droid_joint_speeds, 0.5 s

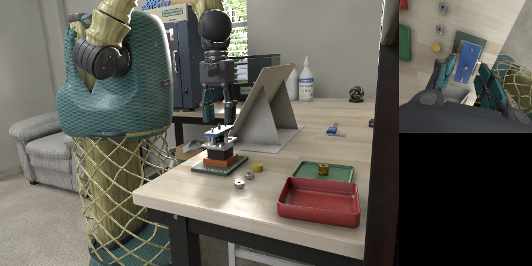R joints 153 -13 -16 129 -143 32 -129, 560 -278 907, 0 0 -100, -100 4 0, 52. Torso joints 544. Camera 902 -1020 1054, -47 85 -23, 88 47 -6

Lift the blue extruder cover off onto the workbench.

[-0.09, 0.05, 0.03, 0.01, 0.05, -0.12, -0.02, 0.53, 0.000]
